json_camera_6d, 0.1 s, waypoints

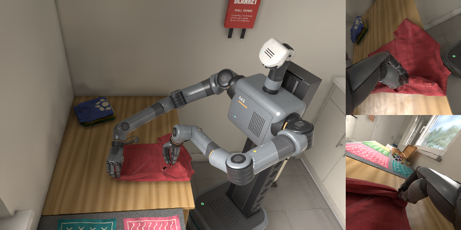R -273 297 1334, -1 96 28, -19 27 -94, 0, tips 16 38 124, 24 50 125, 6 51 125, -13 48 121. L 0 236 1381, 0 96 29, 52 24 -82, 0, tips 16 -38 124, 24 -50 125, 6 -51 125, -13 -47 121. Base. Camera 1156, 8 -76 -65
{"right": {"position": [-0.273, 0.297, 1.334], "rotation": [0.982, 0.060, -0.178, -0.188, 0.273, -0.943], "gripper": 0.000, "thumb": [0.016, 0.038, 0.124], "index": [0.024, 0.050, 0.125], "middle": [0.006, 0.051, 0.125], "ring": [-0.013, 0.048, 0.121]}, "left": {"position": [0.000, 0.236, 1.381], "rotation": [0.853, -0.152, 0.500, 0.522, 0.245, -0.817], "gripper": 0.000, "thumb": [0.016, -0.038, 0.124], "index": [0.024, -0.050, 0.125], "middle": [0.006, -0.051, 0.125], "ring": [-0.013, -0.047, 0.121]}, "base": [0.000, 0.000, 0.000]}

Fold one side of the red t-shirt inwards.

{"right": {"position": [-0.275, 0.299, 1.345], "rotation": [0.982, 0.033, -0.184, -0.187, 0.195, -0.963], "gripper": 0.001, "thumb": [0.022, 0.072, 0.106], "index": [0.022, 0.029, 0.114], "middle": [0.006, 0.040, 0.119], "ring": [-0.013, 0.048, 0.121]}, "left": {"position": [-0.005, 0.244, 1.418], "rotation": [0.852, -0.119, 0.510, 0.524, 0.170, -0.835], "gripper": 0.000, "thumb": [0.021, -0.072, 0.107], "index": [0.022, -0.030, 0.115], "middle": [0.006, -0.040, 0.120], "ring": [-0.013, -0.048, 0.121]}, "base": [0.000, 0.000, 0.000]}
